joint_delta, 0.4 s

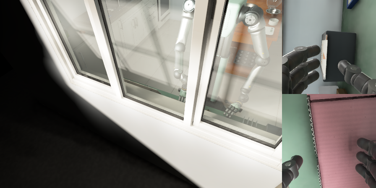R joints 31 0 -36 58 -54 -70 80, 547 1 107, 10 3 -99, 99 10 10, 84, tips 0 -51 145, 23 50 147, 0 50 147, -23 50 147. L joints 0 33 -60 49 54 27 66, 479 352 75, 97 -20 -14, -14 0 -99, 28, tips 0 24 145, 23 -22 146, 0 -22 147, -23 -22 146. Torso joints 898. Base. Camera 1530 461 1365, -49 -48 -72, -61 79 -11

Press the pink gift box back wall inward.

R596464496333546549432536t500480500i500518500m500518500r500519500 L499500500500501501500500t500500501i500500500m500500500r500500500 B500500500
